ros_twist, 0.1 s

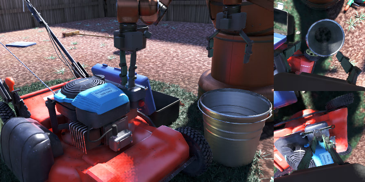R 844 -90 392, 8 0 -100, 1 100 0, 27. L 495 125 428, 0 0 -100, 0 100 0, 138. Camera 1437 575 714, -64 -67 -38, -71 70 -5

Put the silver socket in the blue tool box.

right_twist: {linear: {x: -0.046, y: -0.019, z: 0.145}, angular: {x: 0.00, y: 0.00, z: 0.00}}
right_gripper: {position: 0.000}
left_twist: {linear: {x: 0.000, y: 0.000, z: 0.000}, angular: {x: 0.00, y: 0.00, z: 0.00}}
left_gripper: {position: 0.138}
